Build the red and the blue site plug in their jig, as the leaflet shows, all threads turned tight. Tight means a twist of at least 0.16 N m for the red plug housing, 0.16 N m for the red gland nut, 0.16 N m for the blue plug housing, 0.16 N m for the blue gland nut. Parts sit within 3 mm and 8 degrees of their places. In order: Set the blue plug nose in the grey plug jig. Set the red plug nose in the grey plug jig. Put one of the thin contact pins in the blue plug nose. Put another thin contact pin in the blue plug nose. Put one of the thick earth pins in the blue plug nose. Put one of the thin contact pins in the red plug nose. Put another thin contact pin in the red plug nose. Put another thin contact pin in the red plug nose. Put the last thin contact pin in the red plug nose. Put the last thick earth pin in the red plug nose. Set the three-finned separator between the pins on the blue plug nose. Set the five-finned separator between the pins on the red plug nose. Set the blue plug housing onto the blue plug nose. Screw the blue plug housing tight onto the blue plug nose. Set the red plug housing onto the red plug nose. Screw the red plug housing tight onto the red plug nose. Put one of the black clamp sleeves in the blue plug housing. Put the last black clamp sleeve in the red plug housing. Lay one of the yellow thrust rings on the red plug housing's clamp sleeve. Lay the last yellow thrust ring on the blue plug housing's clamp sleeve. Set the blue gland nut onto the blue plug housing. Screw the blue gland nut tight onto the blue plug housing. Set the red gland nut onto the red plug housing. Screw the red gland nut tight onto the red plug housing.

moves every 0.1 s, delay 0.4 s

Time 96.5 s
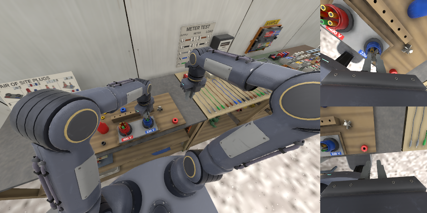C551 R540605351500600500594500534017e566530279 L479633340500600500555500584012e456536276

hold
hold
hold
hold
hold
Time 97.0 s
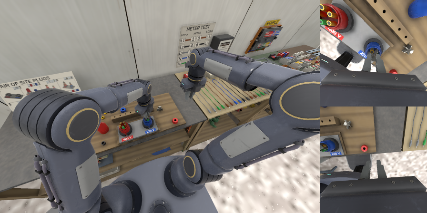C551 R540605351500600500594500534017e566529280 L479633340500600500555500584022e456536276

hold
R499499499501500500514 L499489498
R497501499 L497480498
R489507503 L491476495501502500500
R479515509 L483479491500505500500
R469524515 L471480485500507500500
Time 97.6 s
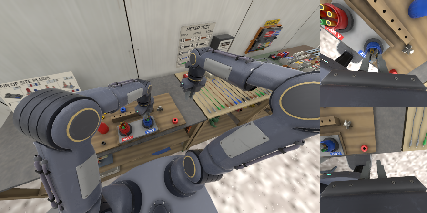C551 R539605351500600500594500534017e566530279 L479632340500600500555500584021e456535275

R463530517 L461481480500509500500
R460533518 L454482476500510500500
R459534519 L452484475500510500500
R460535519 L451485475500510500500
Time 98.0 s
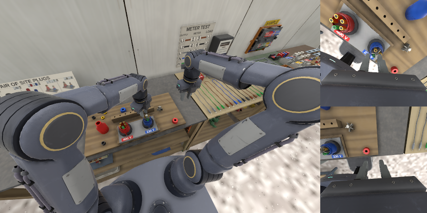C551 R532611355500600500594500534031e564530287 L473623337500600500559500580021e450532269

R461535519 L452487476499510500500
R462536518 L451488475499510501500
R464536517 L450488475500510501500
R473531513 L451489475500510500500
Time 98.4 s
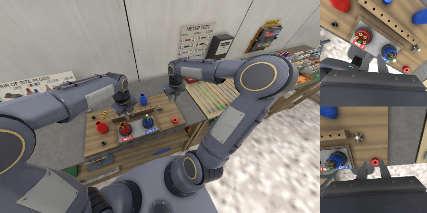C551 R514627364500600500594500534031e558535305 L452616327500600501572499570021e436528257

R481523509 L452489475500510500500
R491513504 L452490475500510501500
L453490475500510501500
L452491475499509501500
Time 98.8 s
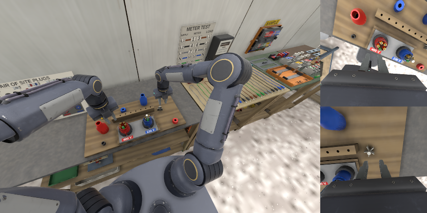C551 R502640371500600500594500534031e548542320 L434612318500600501580499560021e426527244

L451491476499509501500
L451492476500510500500
L454492477500510500500
L463494480500508500500
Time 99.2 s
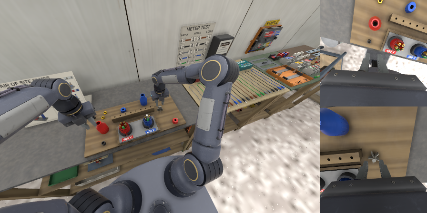C551 R500643372500600500594500534031e546544323 L414608308500600501588500548021e419528233

L473496485500506501500
L485498492
hold
hold
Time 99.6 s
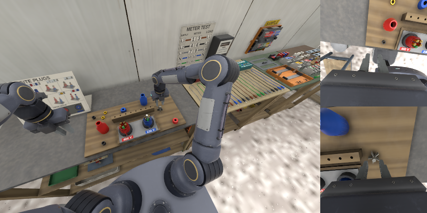C551 R500643372500600501594500534031e546544323 L395605300501600501593499537021e417529226

hold
hold
hold
R501499500
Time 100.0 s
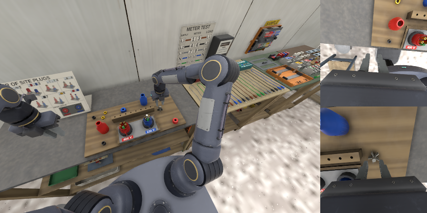C551 R500643372500600501594500534031e546544323 L391605298500600501594500534021e417530225

L502500499
hold
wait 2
R502508498e502505506
R502516498
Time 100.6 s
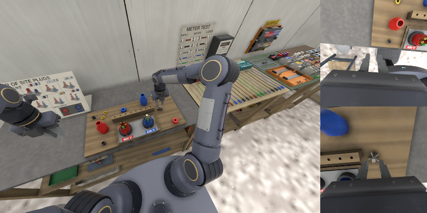C551 R500643372500600501594500534031e546544323 L392605298500600500594500534021e417530225

R501520499
R501518499
R501512499 L500499499
R501505499
hold
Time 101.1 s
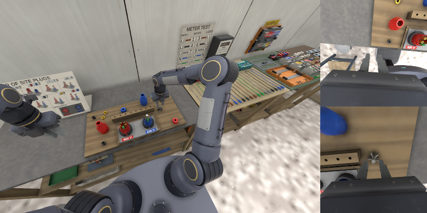C551 R500648372500600500594500534031e546546325 L392605298500600501594500534021e417530225

R500500499
R500499499499500500469
hold
hold
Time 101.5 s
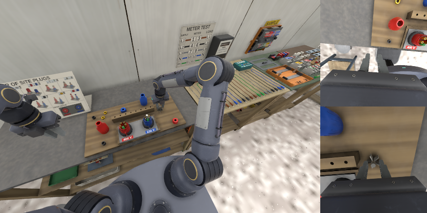C551 R500652372500600501594500534031e545547327 L392605298500600501594500534021e417530225

hold
hold
hold
hold
